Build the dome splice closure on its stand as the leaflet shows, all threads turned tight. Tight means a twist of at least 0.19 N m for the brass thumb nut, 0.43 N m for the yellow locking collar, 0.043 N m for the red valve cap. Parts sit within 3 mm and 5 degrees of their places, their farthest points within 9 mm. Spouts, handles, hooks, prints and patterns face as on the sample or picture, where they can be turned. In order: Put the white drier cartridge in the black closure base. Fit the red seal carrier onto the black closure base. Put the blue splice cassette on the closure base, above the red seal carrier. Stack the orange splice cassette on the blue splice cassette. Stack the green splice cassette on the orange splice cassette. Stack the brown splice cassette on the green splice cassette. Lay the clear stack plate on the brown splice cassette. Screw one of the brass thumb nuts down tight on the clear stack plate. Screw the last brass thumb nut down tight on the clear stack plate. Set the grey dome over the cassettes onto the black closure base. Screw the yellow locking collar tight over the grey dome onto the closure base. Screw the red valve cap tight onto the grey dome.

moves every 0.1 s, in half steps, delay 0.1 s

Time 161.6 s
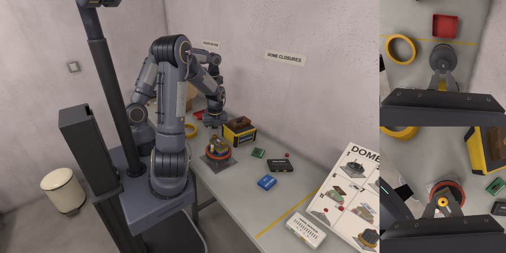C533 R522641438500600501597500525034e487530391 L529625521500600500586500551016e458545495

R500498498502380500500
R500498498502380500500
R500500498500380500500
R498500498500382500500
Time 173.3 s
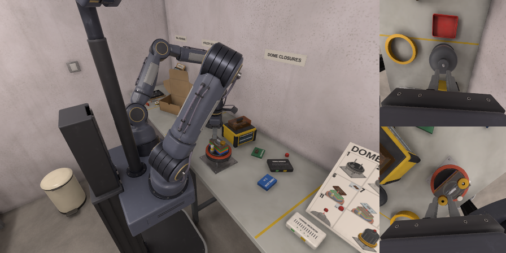C533 R522641438500600500476500403024e518536374 L529625521500600500586500551016e458545495

R496498500500620502500
R496498502500622500500
R496498502500620500500
R496498502500620500500
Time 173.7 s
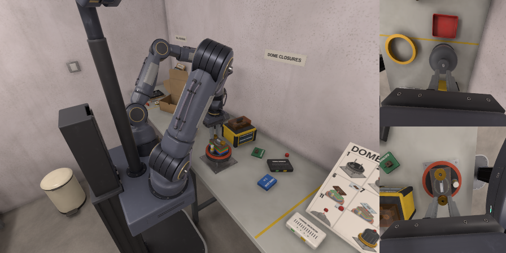C533 R522641438500600500405500469024e511533378 L529625521500600500586500551016e458545495

R496498502500618502500
R498498502500620500500
R498498502502622500500e466492519
R498498502502620500500
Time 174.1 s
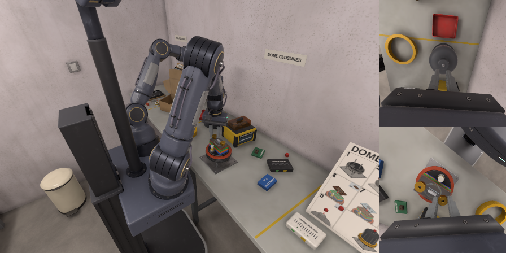C533 R522641438499600499410500544024e507532380 L529625521500600500586500551016e458545495

R498498502500622500500
R498498502500622500500
R498498502500620500500
R498500502500620500500
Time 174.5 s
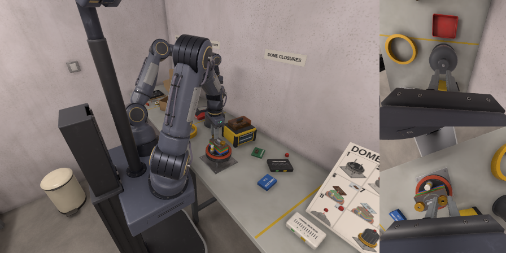C533 R522641438499600500490500600024e498530385 L529625521500600500586500551016e458545495

R498500500500620500500
R498500500500620500500
R498500500500622500500
R498500500500620500500
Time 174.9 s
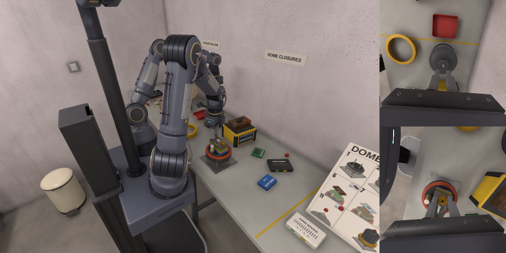C533 R522641438499600500564500577024e492529388 L529625521500600500586500551016e458545495

R498500500498620500500
R498500500498618500500
R498500498500618500500
R498500498500618500500
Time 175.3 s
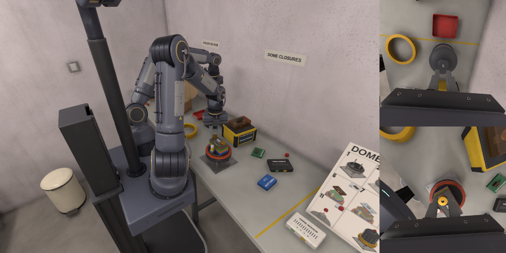C533 R522641438499600500600501498024e483530394 L529625521500600500586500551016e458545495

R498500498500594500511e452516539
R498500498500546500500
hold
hold
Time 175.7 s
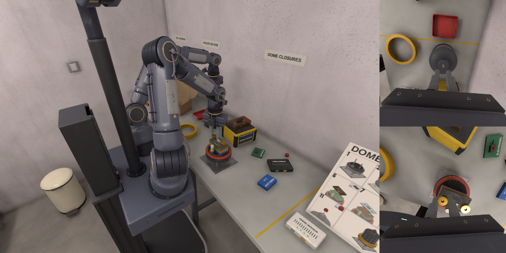C533 R522641438500600500585501447024e475532400 L529625521500600500586500551016e458545495

R498500498
hold
R500498498500474500500
R500498498500426500500
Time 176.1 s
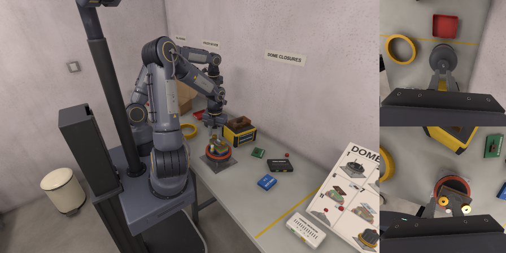C533 R522641438500600500586501449035e474532400 L529625521500600500586500551016e458545495

R500498498500392500500
R500498496502384500500
R498498498502382500500
R498498498500382500500
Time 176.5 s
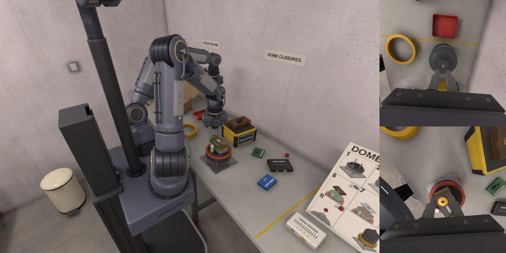C533 R522641438499600500597501524035e483530395 L529625521500600500586500551016e458545495

R500498498500378500500
R500498498502380500500
R498498498502380500500
R498500498500382500500
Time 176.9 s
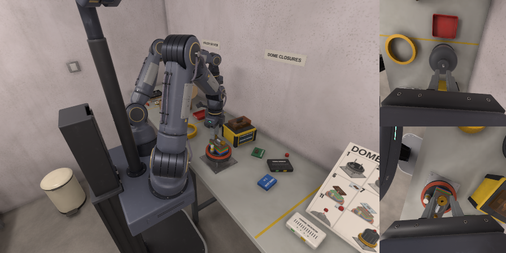C533 R522641438499600500541500591035e492529389 L529625521500600500586500551016e458545495

R500500498500380500500
R500498498502382500500
R498498496502382500500
R498498496500382500500
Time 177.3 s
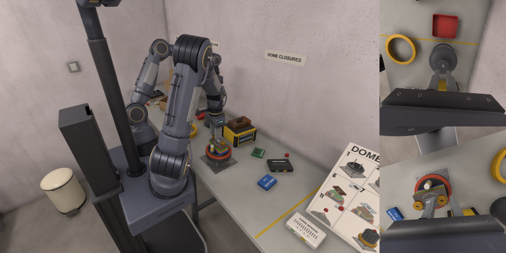C533 R522641438499600501445499583035e501530383 L529625521500600500586500551016e458545495

R500498498500380498500
R500498500500382498500
R498500498500380500500
R498500498500380500500
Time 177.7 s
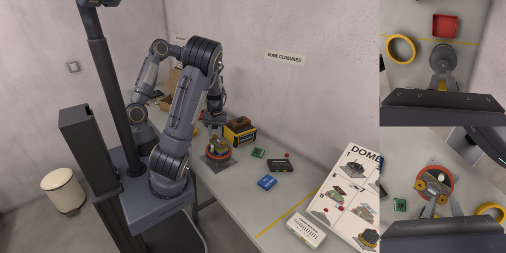C533 R522641438500600500402500519035e506531380 L529625521500600500586500551016e458545495

R498498498500382500500
R498498498500380500500
R500500498502380500500
R500500498502382500500
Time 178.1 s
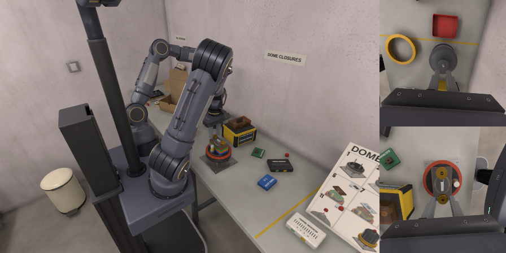C533 R522641438500600500424500435035e513534377 L529625521500600500586500551016e458545495

R498498498500382500500
R498498498500382500500
R498500498500380500500e521512492
R498500498500382500500
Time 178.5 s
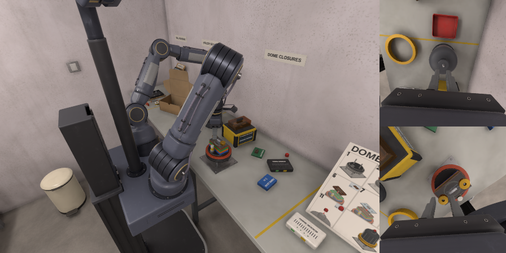C533 R522641438499600500502500400035e519536374 L529625521500600500586500551016e458545495

R498498498502378500500
R500498498502380500500
R500500498500408500500
R498500498500456500500
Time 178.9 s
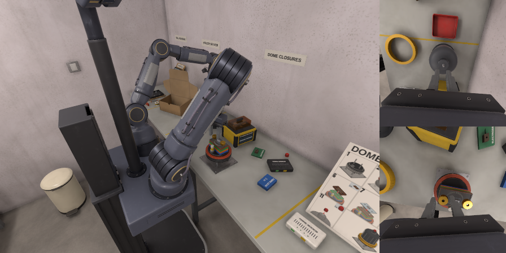C533 R522641438499600500582501443035e525540372 L529625521500600500586500551016e458545495

hold
hold
R500498498
R500498498500502500466
hold
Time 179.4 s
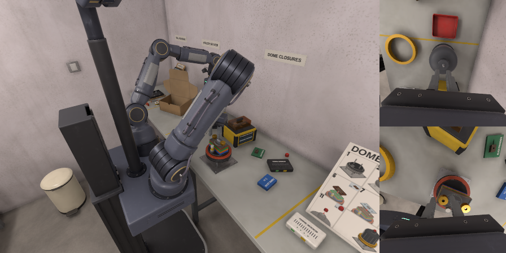C533 R522641438499600500585501447035e525540372 L529625521500600500586500551016e458545495

hold
hold
hold
hold
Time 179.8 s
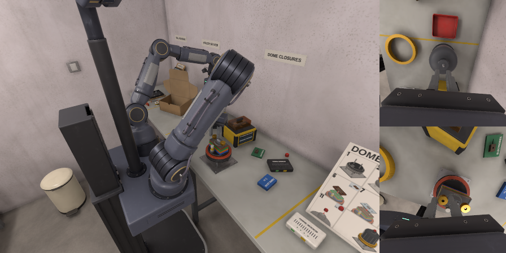C533 R522641438499600500585501447024e525540372 L529625521500600500586500551016e458545495

hold
hold
R498500500500524500500
R498500500500570500500
R498500500500604500500
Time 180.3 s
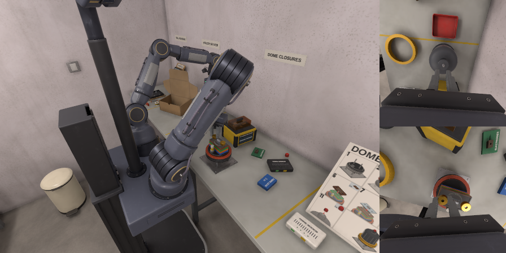C533 R522641438499600500576501435024e525540372 L529625521500600500586500551016e458545495

R498500500500614500500
R498500500500618500500
R496500500500618500500
R496500500500618500500
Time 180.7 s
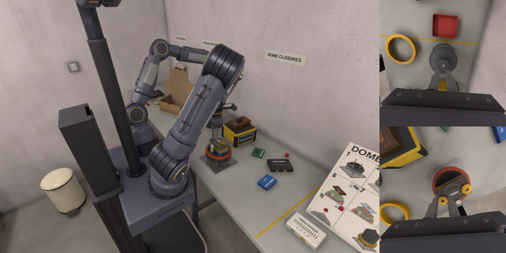C533 R522641438499600500490500400024e518536374 L529625521500600500586500551016e458545495

R496500500500614500500
R496500500500618500500
R496500500500614502500
R496500502500616502500
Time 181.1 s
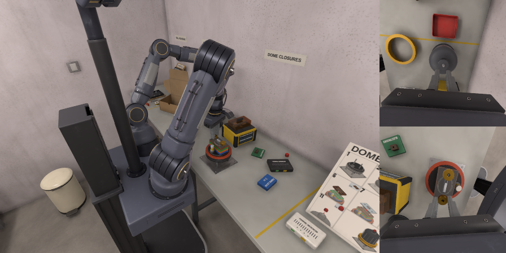C533 R522641438500600500425500434024e514534376 L529625521500600500586500551016e458545495

R496500502500616500500
R498500502500614500500
R498500502500616502500
R498500502500616502500
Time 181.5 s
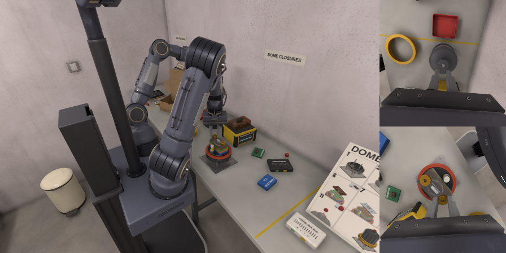C533 R522641438500600500401500514024e508532379 L529625521500600500586500551016e458545495

R498500502500616500500e468492521
R498500502500616500500
R498500502500618500500
R498500502500618500500
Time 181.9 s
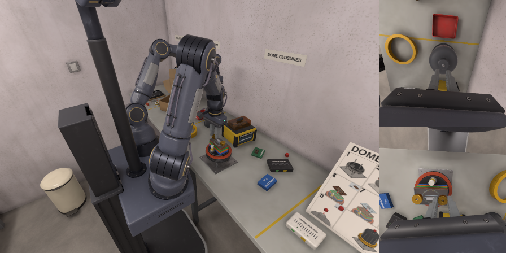C533 R522641438499600500446500584024e502530383 L529625521500600500586500551016e458545495

R498500500500618498500
R498500500500616498500
R498500500500614500500
R498500500500616500500
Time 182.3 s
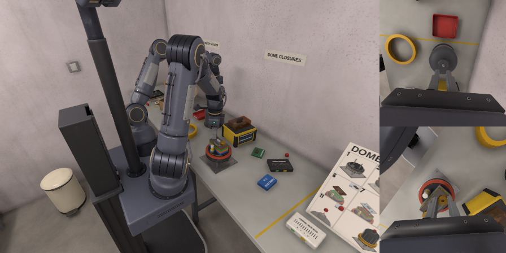C533 R522641438499600500530500595024e495529386 L529625521500600500586500551016e458545495

R498500500500616500500
R498500500500602500500
R498500500500572500500
R498500500500552500500
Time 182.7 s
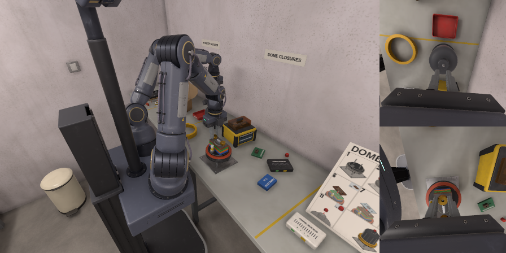C533 R522641438499600500589500546024e488529391 L529625521500600500586500551016e458545495

R498500500500542500500
R498500500500542500500
R498500500500542500500
R498500500500542500500
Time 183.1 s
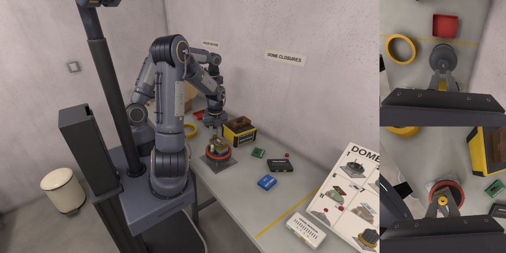C533 R522641438500600500599500515024e484530394 L529625521500600500586500551016e458545495

R498500500500544500500
R498500500500538500500
R498498498500492500500
hold
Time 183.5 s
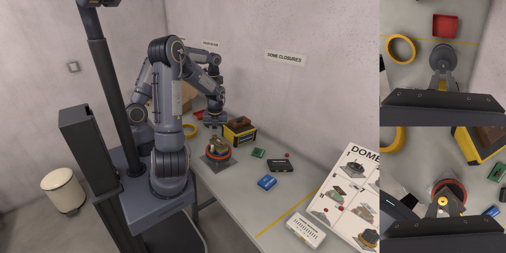C533 R522641438500600500599500490024e480531396 L529625521500600500586500551016e458545495

hold
hold
hold
R498498496500512500500
R500498496500524500500
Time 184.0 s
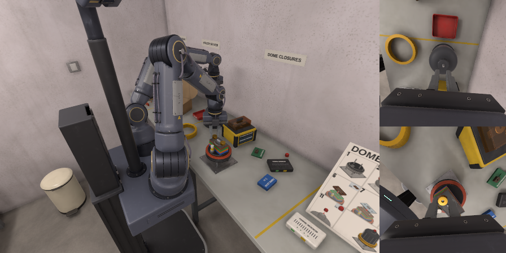C533 R522641438500600500600500498024e481530395 L529625521500600500586500551016e458545495

R498500498500530500500
R498500498500530500500
R498500498500520500500
hold
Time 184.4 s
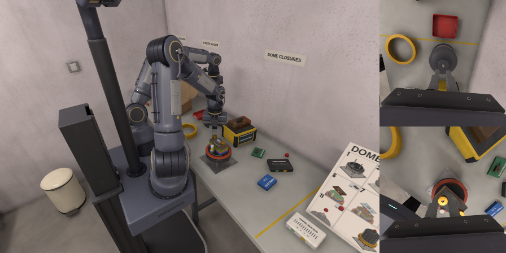C533 R522641438500600500598500478024e479531397 L529625521500600500586500551016e458545495

hold
R498498498500502500511
hold
hold
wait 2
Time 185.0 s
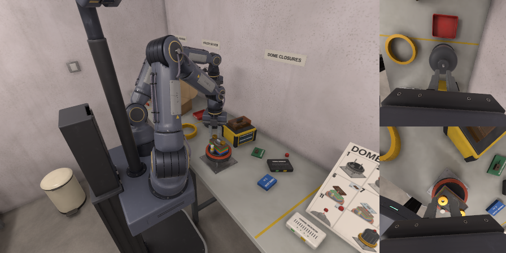C533 R522641438500600500597500477035e479531397 L529625521500600500586500551016e458545495

hold
R500496496 L500502498500500500539
R501482494 L498514498
R505466487 L496528498
R518464462 L496532496
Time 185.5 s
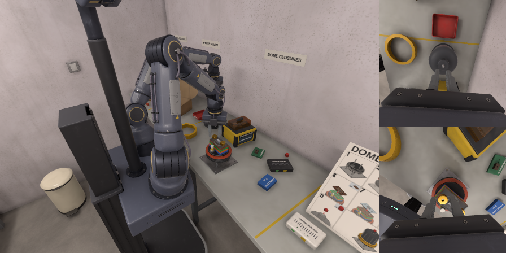C533 R522639438500600500597500476035e478531396 L529627521500600500586500551016e458546495

R534470434 L500528496
R547486407 L500516496
R558502392
R562524391
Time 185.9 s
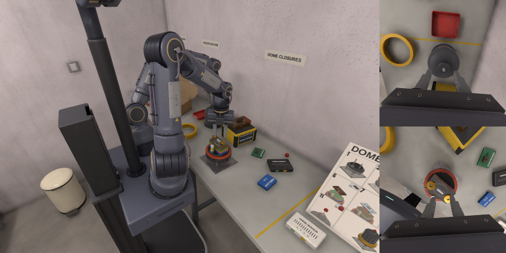C533 R531634422500600500597500476035e483526382 L529633521500600500586500551055e459547496

R560540398500500500500 L500498498
R559550404
R554552414
R540544436
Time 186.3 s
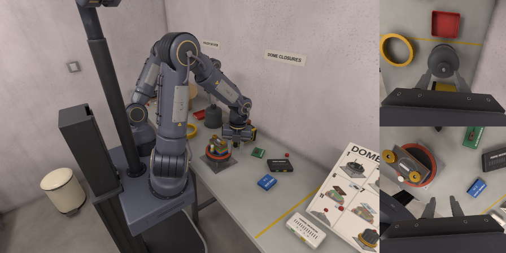C533 R542641403499600500597501476035e492527379 L529633521500600500586500551055e459547496

R524528457
R510512479
hold
hold
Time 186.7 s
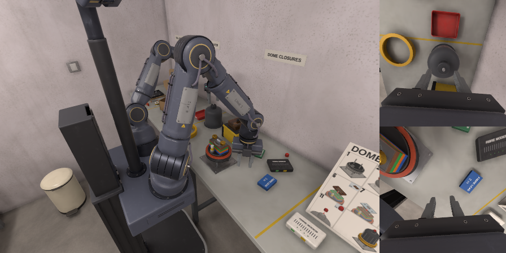C533 R549648393499600500597501476035e500529379 L529633521500600500586500551055e459547496

hold
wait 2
R498500500
hold
hold
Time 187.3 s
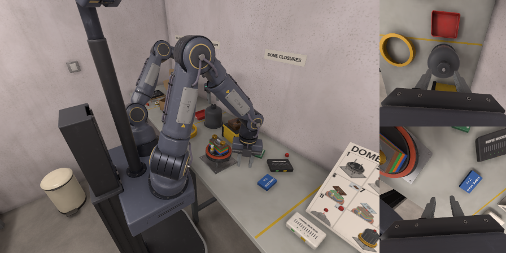C533 R549648393500600500597500476035e500529379 L529633521500600500586500551055e459547496

R498498500
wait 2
L498510502
L499522506
L498530504
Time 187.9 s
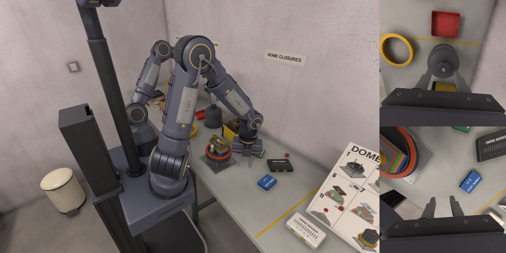C533 R549648393500600500597500476035e500529379 L529634521500600500586500551055e460547496

L500534500
L498530498
L498522500502500498500
hold
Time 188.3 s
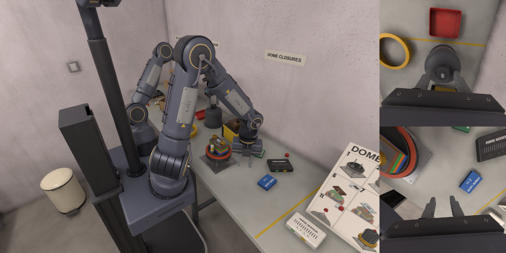C533 R549648393500600500597500476035e500529379 L529641522500600500586500551055e462550498

L498502498
hold
L500498498500500500460
L500498498500500500460
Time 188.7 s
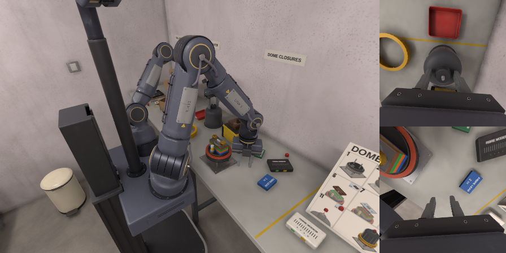C533 R549648393500600500597500476035e500529379 L529642522500600500586499551055e462550498

L498498498500500500460
hold
L498498500500500500460
L498498500500500500490
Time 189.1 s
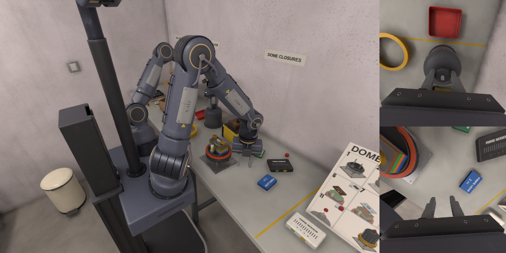C533 R549648393500600500597500476035e500529379 L529642522500600500586500551037e462550498

L498498498500500500490
L498498498500500500490
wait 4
L500482498
L497464492500498500500
L493440475500488500500
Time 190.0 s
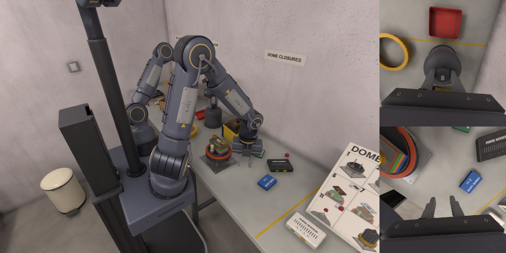C533 R549648393500600500597500476035e500529379 L529641522500600500586500551037e461550498

L489422453500472500500
L487416429500458500500
L486420415500448500500
L487424405500438500500
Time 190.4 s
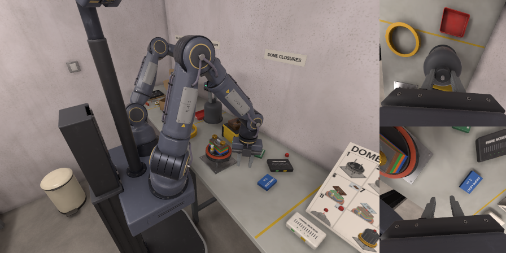C533 R549648393500600500597500476035e500529379 L527626512500600500574500567037e456542491

L488430399500430500500
L492440394500428500500
L493446392498424500500
L495452386498422500500
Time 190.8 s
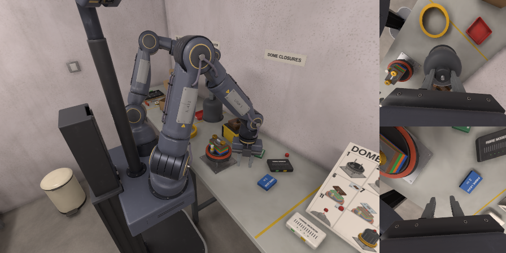C533 R549648393500600500597500476035e500529379 L525612491500600501533499594037e449534480

L497458386500422500500
L501466383500424500500
L501472383498426500500
L502478381498432500500
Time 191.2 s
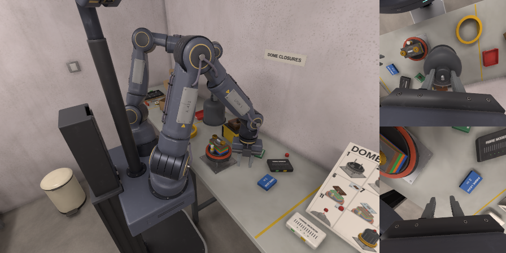C533 R549648393500600500597500476035e500529379 L524603466500600501476499597037e447530470

L504482381500438500500
L503490387500448500500
L502500401500462498500
L502514434500478498500
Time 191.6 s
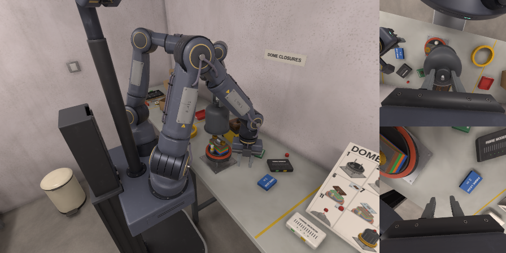C533 R549648393500600500597500476035e500529379 L525600438499600500433499574037e451529457

L500524464
L499524486
L498516496
hold
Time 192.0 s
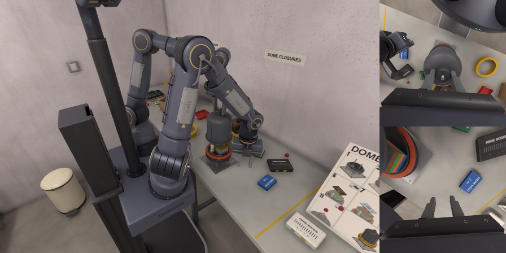C533 R549648393500600500597500476035e500529379 L526604431500600500428500570037e453529455

hold
hold
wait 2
L496498502
hold
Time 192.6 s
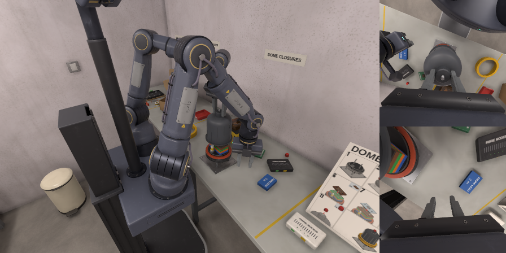C533 R549648393500600500597500476035e500529379 L526605431500600500428500570037e453529455

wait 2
L498498500
L498502500498500500500
L498510500
L498518500
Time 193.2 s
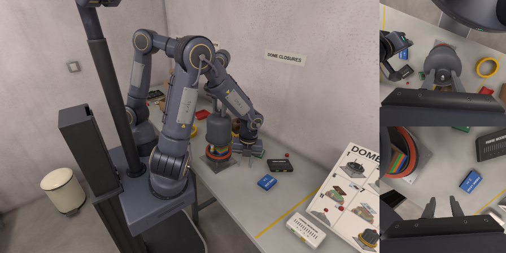C533 R549648393500600500597500476035e500529379 L526605431500600500428500570037e453530456

L498528500
L496538500
L496544500
L498546500
